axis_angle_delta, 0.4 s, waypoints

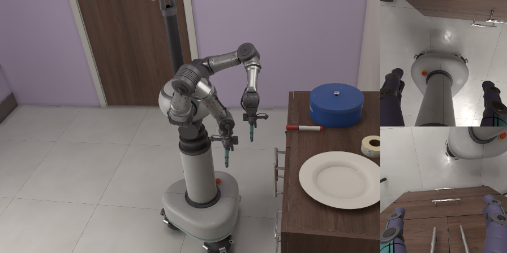R 208 -250 433, 0 0 -100, 0 100 0, 83, tips 0 -50 96, 8 49 97, -8 49 97. L 276 -7 370, 0 0 -100, 0 -100 0, 83, tips 0 50 96, 8 -49 97, -8 -49 97. Camera 469 -1485 1485, -25 78 -57, 97 22 -13

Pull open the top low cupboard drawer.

right position: 0.0 0.0 -3.8
left position: 0.0 0.0 -3.9
